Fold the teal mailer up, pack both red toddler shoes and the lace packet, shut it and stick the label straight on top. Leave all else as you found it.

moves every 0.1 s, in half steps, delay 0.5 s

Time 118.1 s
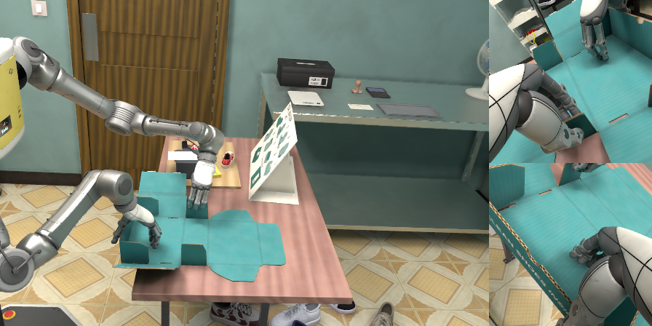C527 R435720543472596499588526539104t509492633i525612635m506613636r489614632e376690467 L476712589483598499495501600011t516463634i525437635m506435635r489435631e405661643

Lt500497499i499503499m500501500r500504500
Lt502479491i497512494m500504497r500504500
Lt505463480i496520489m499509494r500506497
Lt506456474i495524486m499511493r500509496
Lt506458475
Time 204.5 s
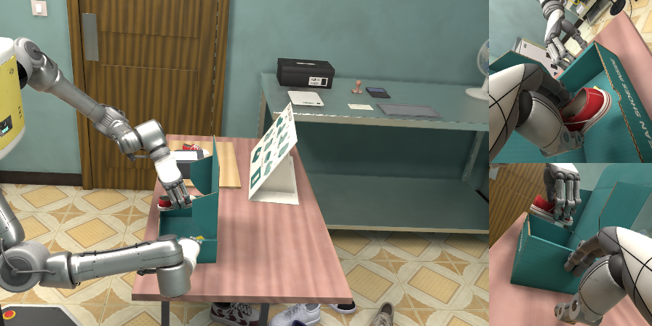C527 R476717517493583556525447581049t513518634i525583635m506584635r488585632e390681461 L470701565535593515462499593028t515471634i525427635m507426636r489427631e393669649

L502534480t497478493
L501520479t498489497i499505499m500505498r500501500
L499508489t500501500i500500501m500501500r500501500
Li500499500m500499500r500499500
L497500501m500499500
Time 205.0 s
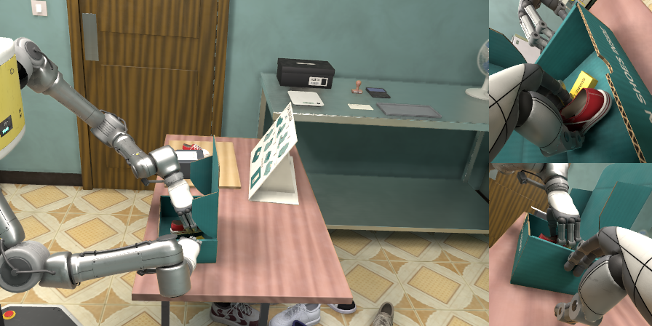C527 R475717517493583556525447581049t513518634i525583635m506584635r488585632e390681460 L477720563534593514462499593028t515471634i525427635m507426636r489427631e391674643

Lt500499500i500499500m500499500r500498500
Lt500500499i500499500m500499500r500498500
Lt499504500i500495500m500495500r500495500
Lt499505499i500494499m500494499r500495500
Li500496500m500494500
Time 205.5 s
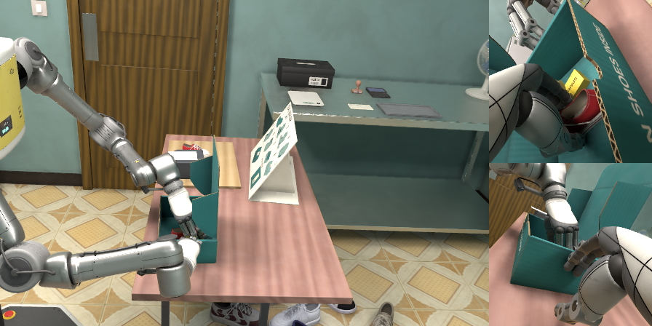C527 R475717517493583556525447581049t513518634i525583635m506584635r488585632e390681461 L477723560535593514462500593033t515474635i525426635m507425636r489426631e391676640

Lt500501500i500499500m500498500
Li500501500m500501500
hold
Li500501500m500502500
hold
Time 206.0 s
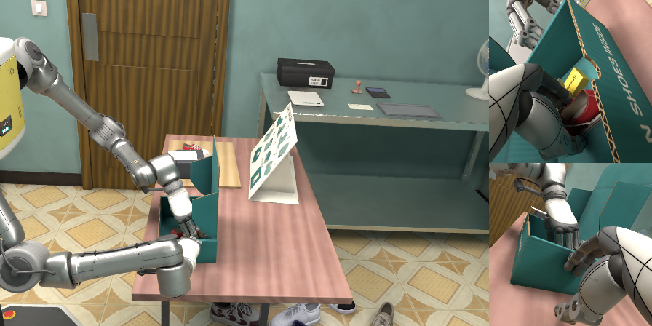C527 R476717517493583556525447581049t513518634i525583635m506584635r488585632e390681461 L477723560535593514462500593043t514478634i525420635m507419635r489421631e391676640

hold
hold
hold
L499498504
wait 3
L489454501
L479410499
L466386500
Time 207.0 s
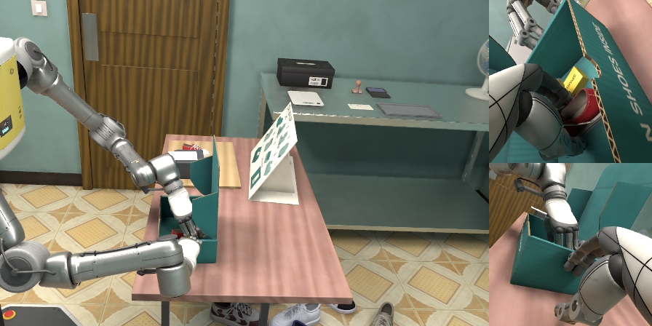C527 R476717517493583556525447581049t513518634i525583635m506584635r488585632e390681461 L477723561535593514462500593041t514478634i525421635m507421635r489420631e391676640

L458392505500498500500t500501500i500498500m500498500r500498500
L448410529500488500500t499505500i500495500m500495500r500495500
L440434556499478502500t499508500i500492500m500492500r500492500
L436460580499470502500t499509500i500491500m500491500r500491500
L438478593501464503500i500494500
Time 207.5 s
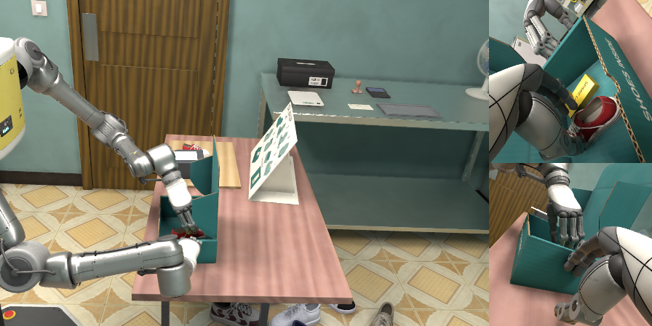C527 R476717517493583556525447581049t513518634i525583635m506584635r488585632e390681461 L473706560535593514462500593041t514478634i525421635m507421635r489420631e393673644

L440488600502462501500
L440492600502462501500
L449494599502462501500
L462494597502460501500
L482496593502458501500
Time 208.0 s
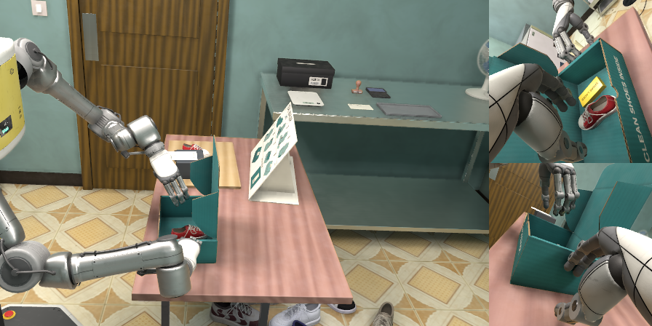C527 R475717517493583556525447581049t513518634i525583635m506584635r488585632e390681461 L459694575531593520445501583061t512487634i525411635m507411635r488410631e384674655

L498498588502458501500
L509500583502458501500
L513498582502458501500
L516498581502458501500
L516500581502458501500
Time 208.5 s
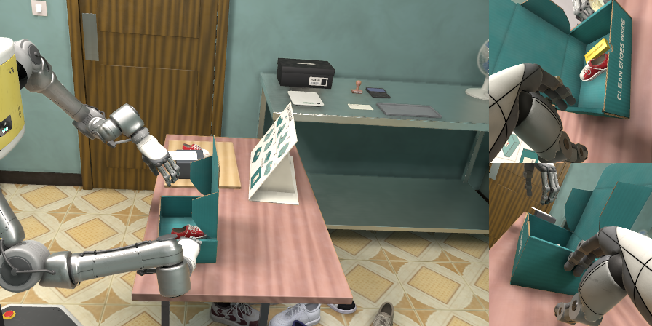C527 R475717517493583556525447581049t513518634i525583635m506584635r488585632e390681461 L449692600523593529420501560062t512488634i525410635m507410635r488409631e367676665

L516500581502458501500
L516500581502458501500
L516500581502458501500
L516500581502458501500
L516498581501460498500e511492504
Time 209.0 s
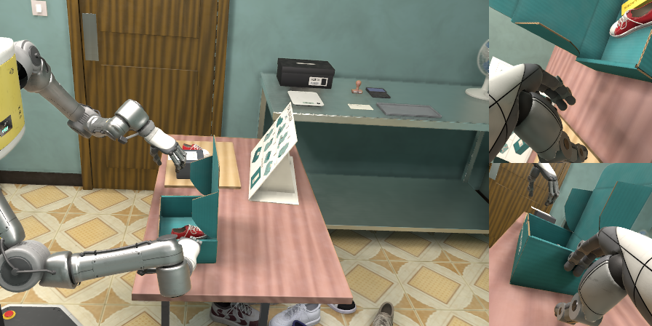C527 R476717517493583556525447581049t513518634i525583635m506584635r488585632e390681461 L452693623509593536403500524062t512488634i525410635m507410635r488409631e363677666

L515498583501460498500
L515498583503458499500
L516498581502458501500
L517498582502460501500
L517498582502460501500
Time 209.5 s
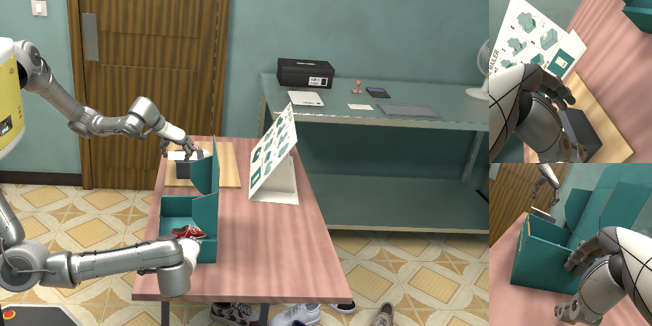C527 R476717517493583556525447581049t513518634i525583635m506584635r488585632e390681461 L456693642497593536400500491062t512488634i525410635m507410635r489409631e363677666

L515500583503458499500
L516498581501460498500e531484502
L515498583500460500500e535480503
L515496583502460501500e538478500
L516500581502460501500e541478497
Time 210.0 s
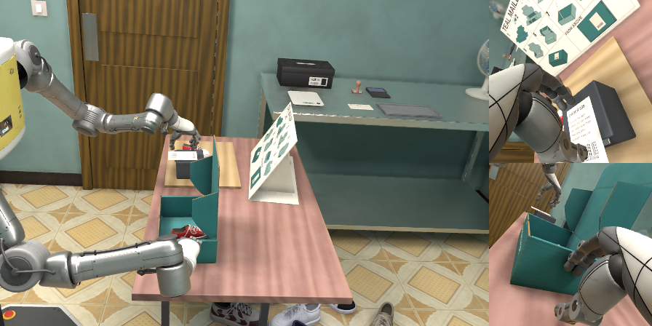C527 R476717517493583556525447581049t513518634i525583635m506584635r488585632e390681461 L460693663483593533410499456062t512488634i525410635m507410635r488409631e368675666

L516498581503460499500e543474497
L515498583503460499500
L513498582503460499500
L514500580502460501500
L514508578501460498500
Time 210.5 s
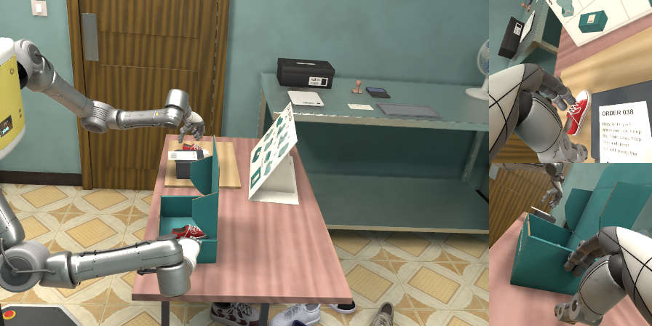C527 R476717517493583556525448581049t513518634i525583635m506584635r488585632e390681460 L464693684472593525432499427062t512488634i525410635m507410635r489409631e377670666

L510534564501468498500
L506558546503476499500
L502546526
L499518508503496499500
hold
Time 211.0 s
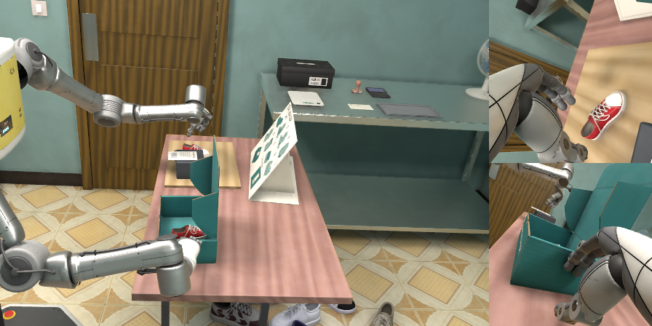C527 R476717518493583556525448581049t513518634i525583635m506584635r488585632e390681460 L468694705465593513462499407062t512488634i525410635m507410635r489409631e389662665

hold
hold
hold
L499498497
L499498496
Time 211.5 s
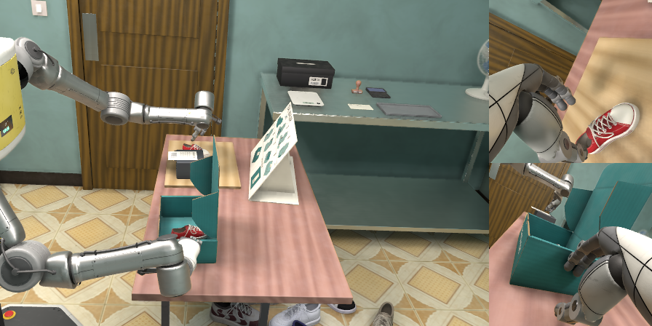C527 R475717518493583556525447581049t513518634i525583635m506584635r488585632e389681460 L469702711464593510473500404062t512488634i525410635m507410635r489409631e393660662

hold
hold
hold
L494522498500502500500t500501500i500499500
L492546498
L492560498500502500500
